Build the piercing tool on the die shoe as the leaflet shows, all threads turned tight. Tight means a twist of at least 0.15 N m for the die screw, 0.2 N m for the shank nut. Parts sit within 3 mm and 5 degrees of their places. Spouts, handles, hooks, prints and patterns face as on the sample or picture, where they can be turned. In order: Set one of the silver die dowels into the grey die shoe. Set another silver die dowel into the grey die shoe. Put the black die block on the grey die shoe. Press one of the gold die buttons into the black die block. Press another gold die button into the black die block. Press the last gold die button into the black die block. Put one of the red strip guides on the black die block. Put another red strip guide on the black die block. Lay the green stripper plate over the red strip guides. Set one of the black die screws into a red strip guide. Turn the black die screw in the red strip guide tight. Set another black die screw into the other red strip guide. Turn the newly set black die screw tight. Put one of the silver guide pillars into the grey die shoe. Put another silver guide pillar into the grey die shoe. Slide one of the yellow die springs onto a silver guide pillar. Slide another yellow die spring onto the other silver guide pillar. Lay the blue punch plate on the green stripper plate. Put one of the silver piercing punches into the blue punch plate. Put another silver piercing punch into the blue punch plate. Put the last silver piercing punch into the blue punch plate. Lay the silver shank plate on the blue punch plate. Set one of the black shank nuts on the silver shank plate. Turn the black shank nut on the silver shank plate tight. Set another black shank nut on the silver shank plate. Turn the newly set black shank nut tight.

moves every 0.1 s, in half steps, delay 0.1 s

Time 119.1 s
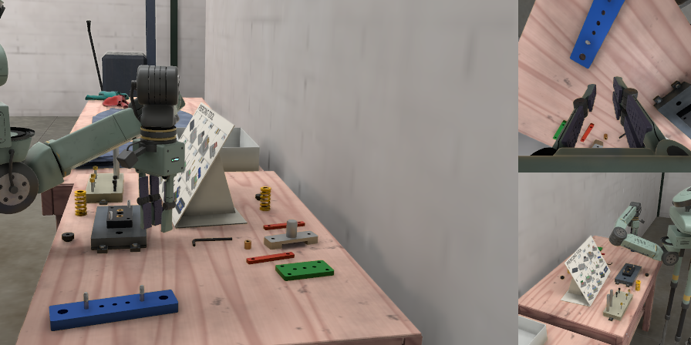C514 R455587500500600500422500562028e438552587

B483457501
B484458501
B484459500
B485461500
B485463500
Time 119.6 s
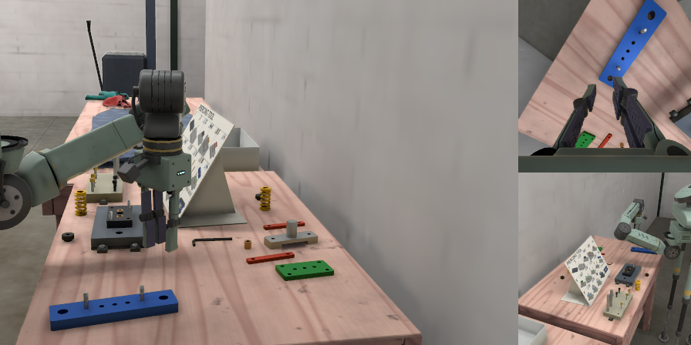C514 R460587477500600500421500562028e443552564

B486464500
B486466500
B487468500
B489471501
B490472501
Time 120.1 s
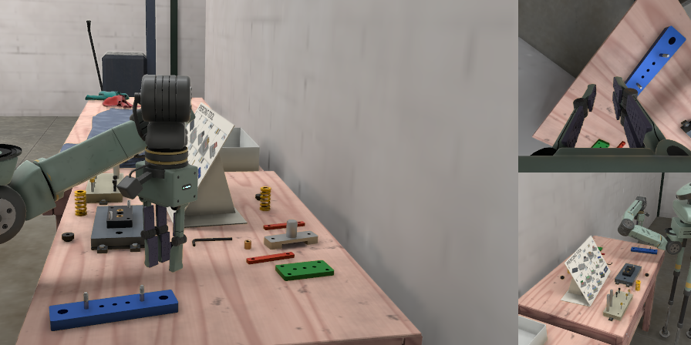C514 R464587459500600500421500562028e448552545

B490475500
B491477500
B491479500
B493481500
B494484500
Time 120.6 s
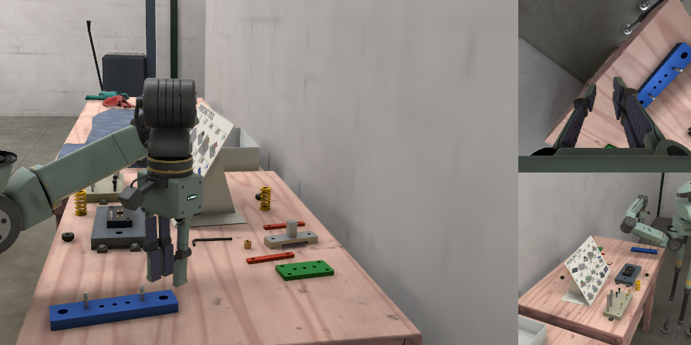C514 R468587446500600500421500562028e451552532

B495486500
B495489500
B496492500
B498494500
hold
